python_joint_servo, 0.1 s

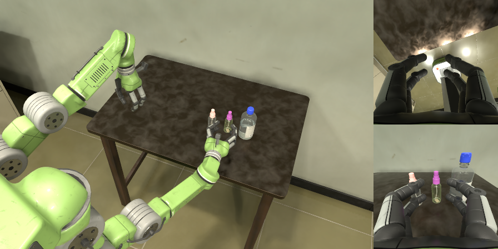R joints 21 2 51 26 -80 29 152, 757 -347 98, 100 5 -5, 5 -100 0, 43, tips 18 -29 146, 18 30 146, -18 30 146, -18 -29 146. L joints -22 49 51 13 118 150 -152, 623 -17 241, 0 0 -100, -37 -93 0, 35, tips 18 25 147, 18 -26 147, -18 -26 147, -18 26 147. Torso joints 621. Camera -89 -538 1074, 61 26 -74, 39 -92 0
right.servo_j([0.363, 0.031, 0.896, 0.452, -1.398, 0.505, 2.655])
right.gripper.move(0.043)
right.move_thumb(0.018, -0.029, 0.146)
right.move_index(0.018, 0.030, 0.146)
right.move_middle(-0.018, 0.030, 0.146)
right.move_ring(-0.018, -0.029, 0.146)
left.servo_j([-0.377, 0.859, 0.898, 0.231, 2.064, 2.618, -2.647])
left.gripper.move(0.035)
left.move_thumb(0.018, 0.025, 0.147)
left.move_index(0.018, -0.026, 0.147)
left.move_middle(-0.018, -0.026, 0.147)
left.move_ring(-0.018, 0.026, 0.147)
torso.move(0.621)

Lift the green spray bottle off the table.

right.servo_j([0.363, 0.024, 0.906, 0.452, -1.401, 0.504, 2.659])
right.move_thumb(0.018, -0.030, 0.146)
right.move_index(0.018, 0.030, 0.147)
right.move_middle(-0.018, 0.030, 0.147)
right.move_ring(-0.018, -0.030, 0.147)
left.servo_j([-0.378, 0.862, 0.896, 0.232, 2.062, 2.621, -2.648])
torso.move(0.612)
